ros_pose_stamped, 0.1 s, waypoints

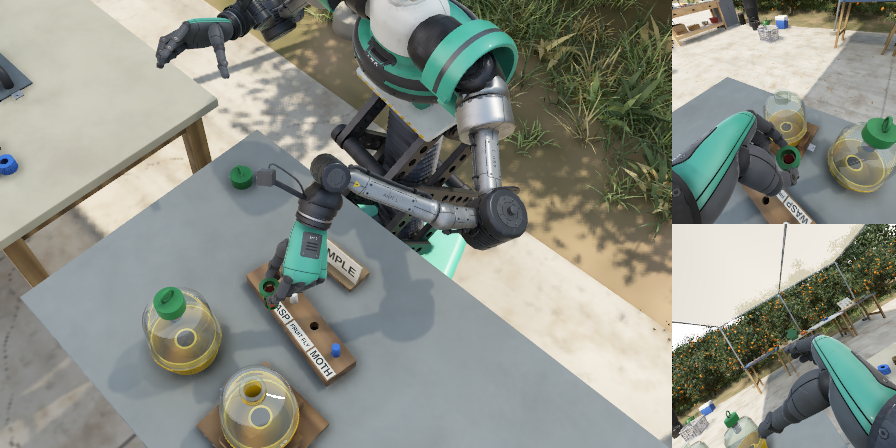R 497 -90 328, 58 80 -15, 78 -49 40, 96, tips 15 -12 123, 21 106 124, 4 106 125, -13 107 122, -28 104 102. L 603 345 214, 43 -25 -87, -47 -88 2, 18, tips 15 -24 124, 16 -69 125, 7 -45 62, -10 -42 56, -22 -42 51. Base. Camera 815 825 1153, -33 -46 -82, -82 57 1
right_pose: {position: {x: 0.4972, y: -0.0902, z: 0.3281}, orientation: {x: -0.591, y: -0.474, z: -0.630, w: 0.171}}
right_gripper: {position: 0.0960}
right_thumb: {thumb_x: 0.0149, thumb_y: -0.0120, thumb_z: 0.1231}
right_index: {index_x: 0.0211, index_y: 0.1056, index_z: 0.1242}
right_middle: {middle_x: 0.0039, middle_y: 0.1063, middle_z: 0.1253}
right_ring: {ring_x: -0.0126, ring_y: 0.1067, ring_z: 0.1216}
right_little: {little_x: -0.0281, little_y: 0.1044, little_z: 0.1022}
left_pose: {position: {x: 0.6027, y: 0.3449, z: 0.2143}, orientation: {x: 0.938, y: -0.232, z: 0.249, w: 0.070}}
left_gripper: {position: 0.0179}
left_thumb: {thumb_x: 0.0152, thumb_y: -0.0242, thumb_z: 0.1242}
left_index: {index_x: 0.0156, index_y: -0.0692, index_z: 0.1255}
left_middle: {middle_x: 0.0068, middle_y: -0.0450, middle_z: 0.0624}
left_ring: {ring_x: -0.0097, ring_y: -0.0422, ring_z: 0.0562}
left_little: {little_x: -0.0219, little_y: -0.0418, little_z: 0.0512}
base: {forward: 0.0000, left: 0.0000, turn_left: 0.000}

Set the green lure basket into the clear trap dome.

right_pose: {position: {x: 0.4970, y: -0.0902, z: 0.3282}, orientation: {x: -0.590, y: -0.474, z: -0.630, w: 0.171}}
left_pose: {position: {x: 0.6156, y: 0.3675, z: 0.2302}, orientation: {x: 0.937, y: -0.234, z: 0.249, w: 0.068}}
left_gripper: {position: 0.0025}
left_thumb: {thumb_x: 0.0162, thumb_y: -0.0368, thumb_z: 0.1214}
left_index: {index_x: 0.0172, index_y: -0.0573, index_z: 0.1226}
left_middle: {middle_x: 0.0068, middle_y: -0.0450, middle_z: 0.0622}
left_ring: {ring_x: -0.0098, ring_y: -0.0424, ring_z: 0.0561}
left_little: {little_x: -0.0213, little_y: -0.0409, little_z: 0.0517}
base: {forward: -0.0001, left: 0.0000, turn_left: 0.000}
